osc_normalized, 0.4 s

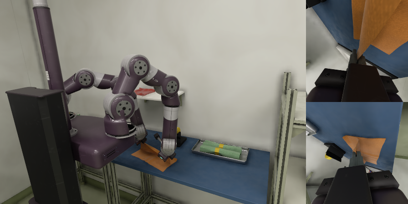R 375 -214 882, 59 39 -71, -81 33 -49, 2. L 456 21 887, 58 44 -68, -81 31 -49, 6. Base. Camera -502 -695 1480, 82 51 -27, 51 -86 -6

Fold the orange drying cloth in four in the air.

[-0.095, 0.010, -0.077, 0.002, -0.038, 0.018, 1.00, -0.107, 0.020, -0.090, 0.003, -0.036, 0.016, 1.00, 0.000, 0.000, 0.000]
